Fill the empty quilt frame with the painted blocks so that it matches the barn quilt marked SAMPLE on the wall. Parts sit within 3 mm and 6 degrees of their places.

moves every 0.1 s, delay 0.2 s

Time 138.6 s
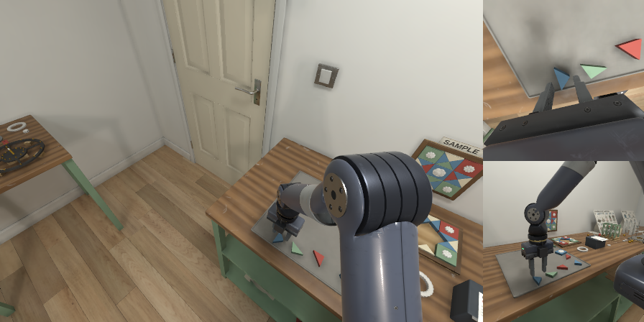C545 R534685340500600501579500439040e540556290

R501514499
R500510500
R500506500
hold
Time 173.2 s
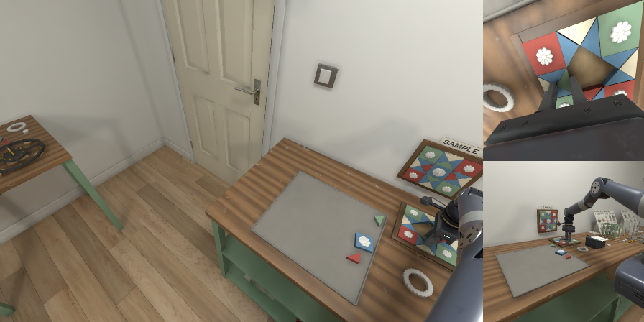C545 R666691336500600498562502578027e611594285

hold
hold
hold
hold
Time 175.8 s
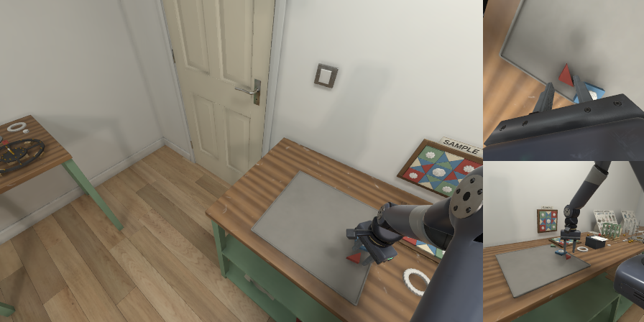C545 R597685320498600499473500596040e577554280

R499504500
R499509500
R499512500
R499513500500501500500
R500510500
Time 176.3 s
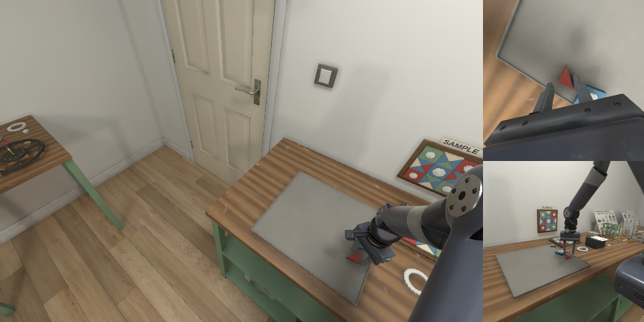C545 R597687321498600499473500596040e577555282

R500506499
hold
R500500499500500500483
hold
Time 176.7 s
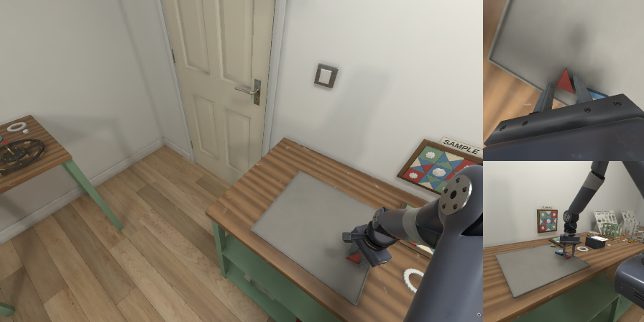C545 R597691321497600499474500597040e579558284

hold
hold
R500499499
R500495499
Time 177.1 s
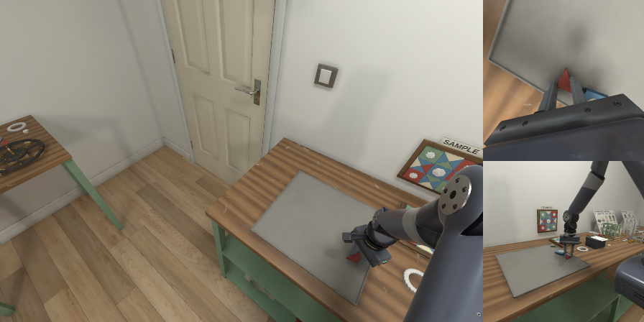C545 R597691321498600499474500597027e579558284

R500489499501500500495
R502481500501502500500
R506477501500506500500
R516483506499517500500
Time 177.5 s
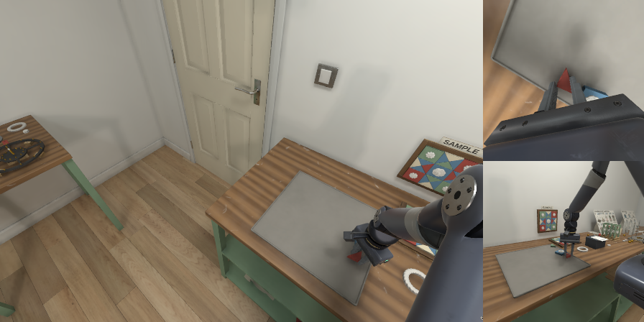C545 R597688321498600500474500597027e578557283

R526492511499527500500
R534498514500535500500
R538499516500540499500
R540499517500542499500
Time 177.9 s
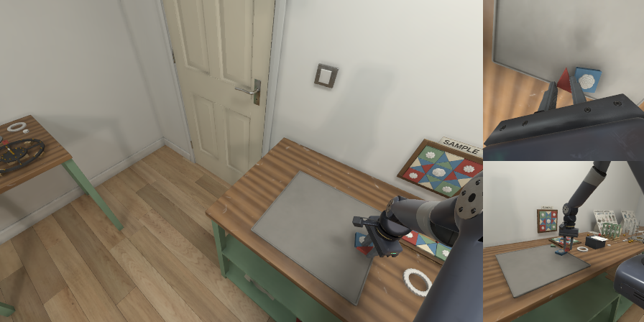C545 R605682325497600499505501600027e579555280

R541499517500542499500
R540499517500542499500
R540499517501542499500
R539499517501542499500
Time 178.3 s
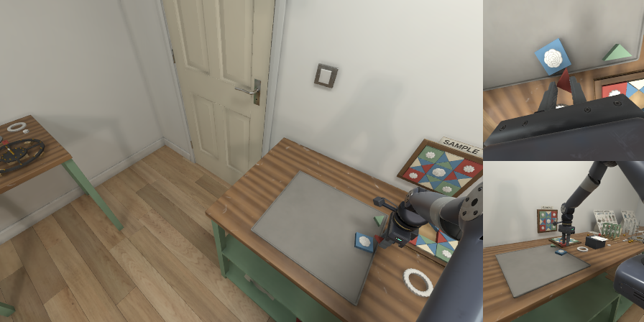C545 R623682332498600500563501578027e588562283

R539499517501542499500
R540499517501542499500
R540499517501542500500
R539499517501542500500
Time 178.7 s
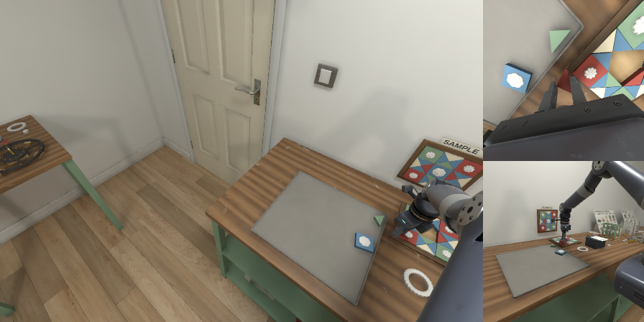C545 R640682340500600501597500525027e596572285

R538500516501541500500
R535502515501538499500
R531504513502533499500
R521505509502523500500
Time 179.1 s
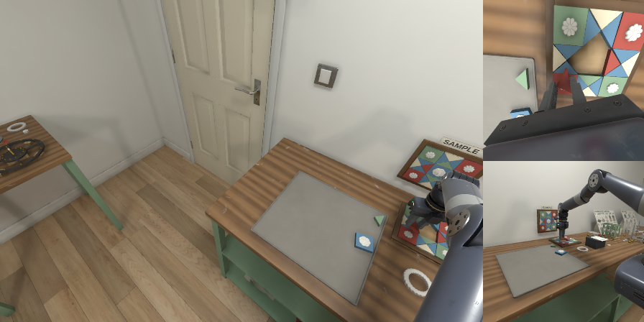C545 R657683348500600501593500463027e604588289

R511504505501512500500
hold
hold
hold
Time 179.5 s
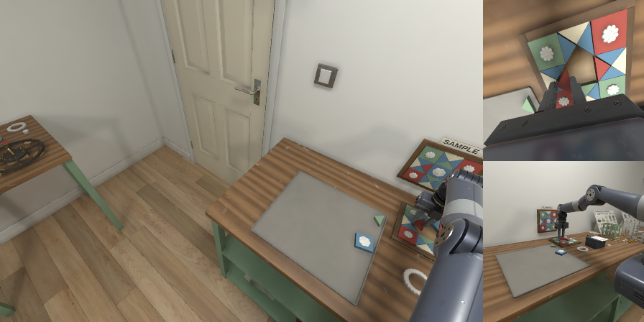C545 R665685351501600502578500438027e608603290

R500500499500500500500
hold
R500502499500501500500
R500503499
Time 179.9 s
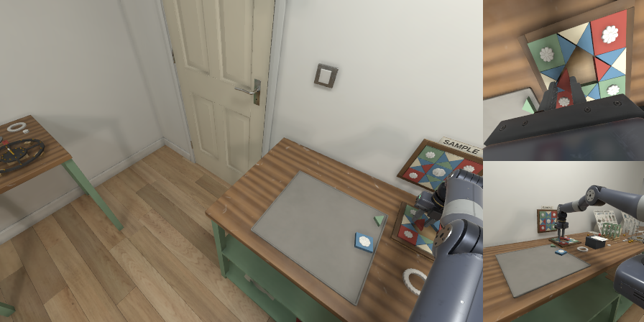C545 R665685352501600502578500438027e608604290

R499505499
R499505499
R500505499
R500505499
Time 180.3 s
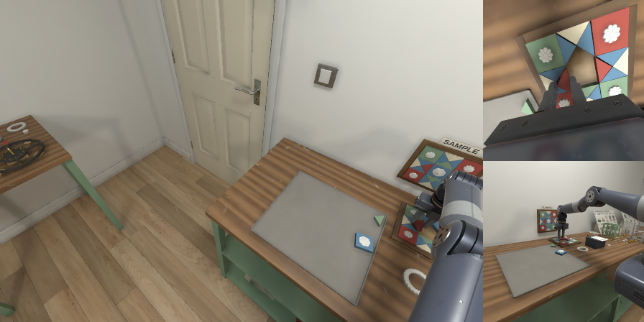C545 R665687352501600502578500437027e608605290

R500505499
R500504499
R499503499
R498502500
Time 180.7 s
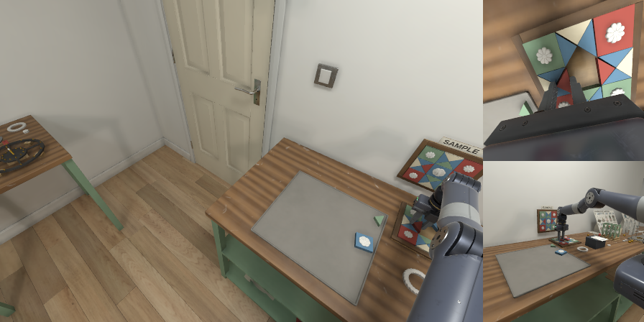C545 R665690351501600502578500437027e609607291

R497501501
R498500500500500500510
R499499499500500500506
hold
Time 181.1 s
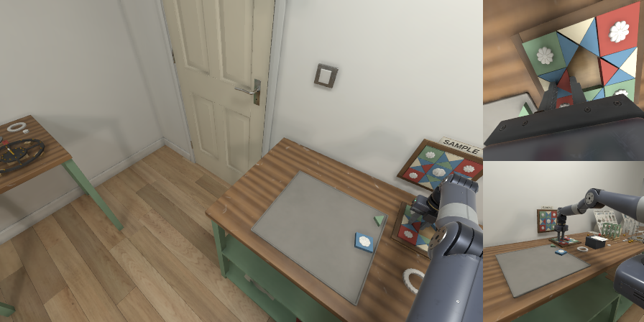C545 R665691352502600502578500437028e608607291

hold
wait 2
R500495499
R499491499
R494484501502497500500
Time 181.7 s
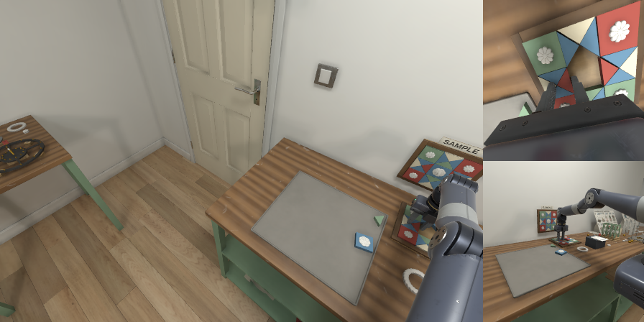C545 R664691352502600502578500437033e608607291

R488480504504492500519
R477484508507483499500
R466492512510474499500
R459496515512470498500
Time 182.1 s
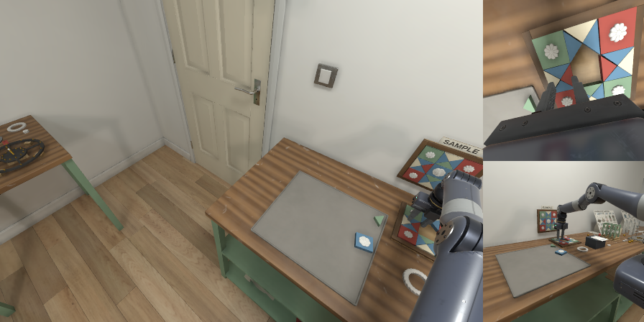C545 R662685353501600505581502442037e607599290

R457498516513468496500
R460501515513471495500
R466502512511475495500
R478502507507484497500
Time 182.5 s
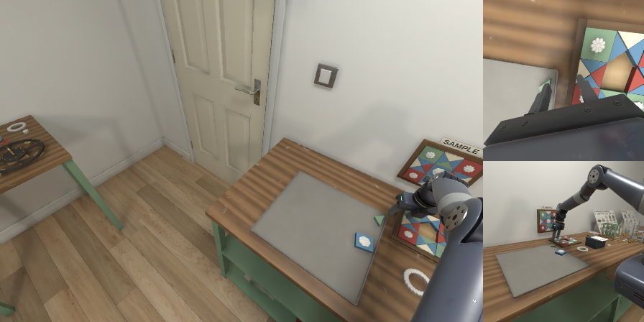C545 R646683359499598522598505481052e600583289

R489502503504492498500
R496502501
R499500500501499500500
R499499499
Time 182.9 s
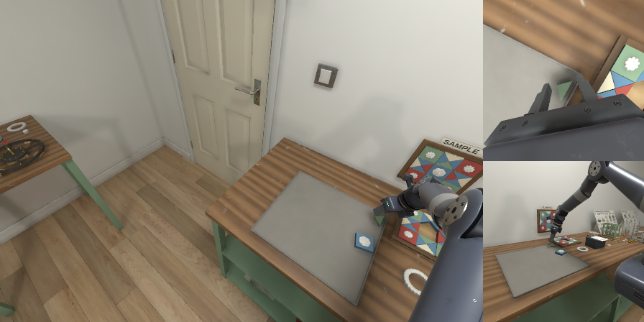C545 R636684363498594533600500507052e596578289

hold
R500499499
R500504499
R500509500
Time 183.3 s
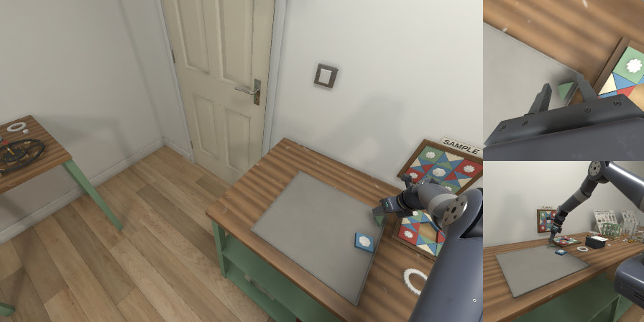C545 R635684363497594534600500508052e596578289

R500512500499500501500
R500513500
R500510499
R499506499
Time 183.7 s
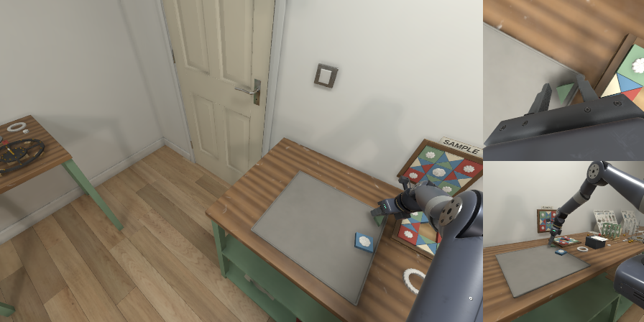C545 R635689364497594533600501508052e597580290

R500501499
R500500499501500500483
R500499499
hold
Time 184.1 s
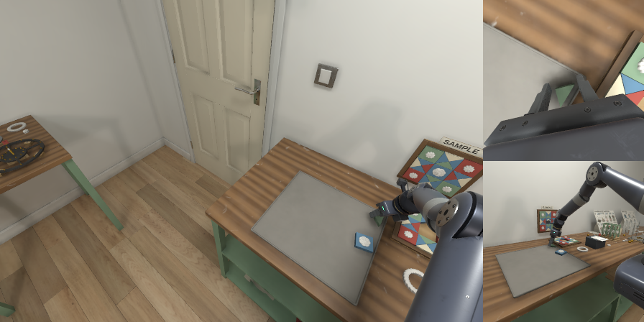C545 R635691364497594533600501508052e597583291

hold
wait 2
R500498499500500500495
R500494499
R500489499500501500500
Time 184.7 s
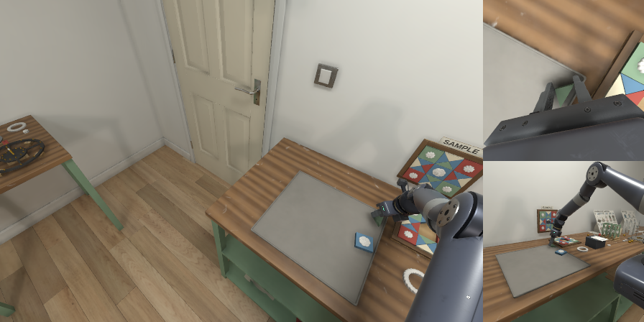C545 R635691364496594533600501508039e597582291

R502482498499503500500
R507477497498506500500
R518482494497516501500
R530492491495527502500
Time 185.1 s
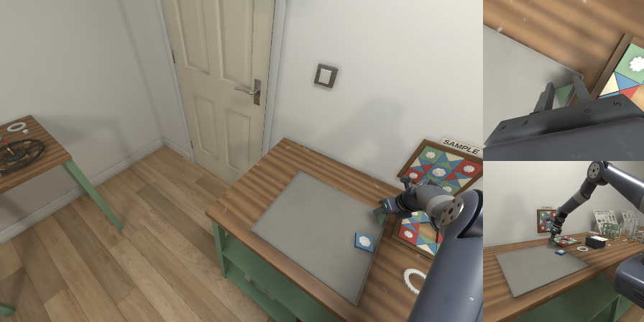C545 R636685363498595532600501505039e596580290

R539498489495535502500
R544499488495540500500
R545499487497541499500
R546499487499542498500
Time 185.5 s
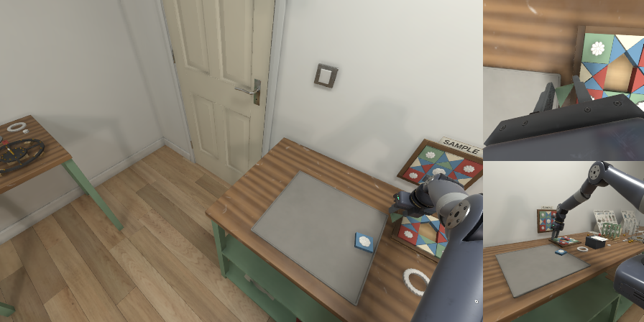C545 R650682360508597525593502463039e599581289

R546499487500542497500
R544499488501541496500
R541502488503538495500
R536504490503533494500
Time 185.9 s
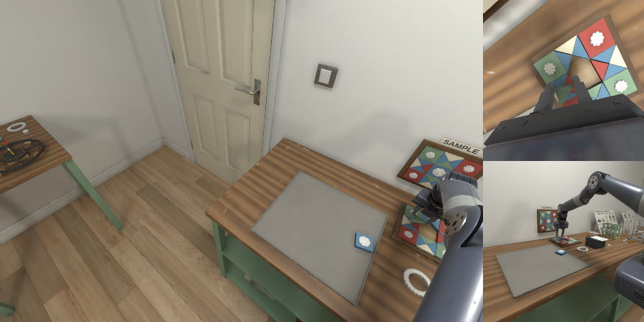C545 R670682355522597513553499415039e604590289

R524505493502523495500
R513504496502512497500
R505501498
R501500499500501500500
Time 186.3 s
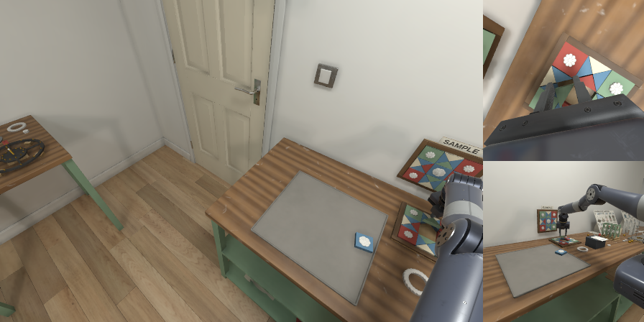C545 R683684351533594504514499401039e608602290

hold
hold
hold
R499501499501500499500
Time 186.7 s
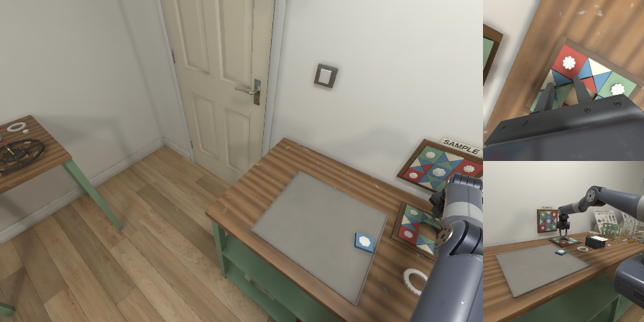C545 R684685351533594504511500401039e609604290

R500504499502500498500
R500505499
R500505499
R500504499
